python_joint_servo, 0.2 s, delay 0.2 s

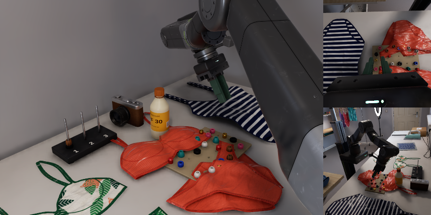R joints 23 71 32 -18 100 -37, 603 -377 152, -49 -12 -87, -25 97 1, 22. Torso joints 457. Base. Camera 77 274 526, 70 -55 -45, -62 -78 -1
arm.servo_j([0.409, 1.247, 0.565, -0.314, 1.751, -0.653])
arm.gripper.move(0.022)
torso.move(0.457)
base.move(0.000, 0.000, 0.000)

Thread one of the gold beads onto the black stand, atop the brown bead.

arm.servo_j([0.447, 1.370, 0.510, -0.258, 1.716, -0.512])
base.move(0.000, 0.000, -0.001)
